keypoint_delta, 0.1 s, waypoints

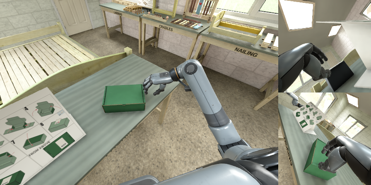R 63 445 402, -31 95 3, -95 -31 8, 30, tips 17 24 124, 26 70 125, 6 70 124, -15 71 121. L -747 519 41, -6 45 89, 3 90 -44, 30, tips 17 -24 123, 26 -70 125, 6 -70 125, -15 -70 121. Base. Head -15 48. Camera 1395, 0 74 67, 100 0 0

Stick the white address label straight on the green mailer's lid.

R500499500497499500505502500t500500500i500500499m500500500r500501500 L501509501500496502500505498t500500500i500500500m500500499r500501500 B500500500 E504501
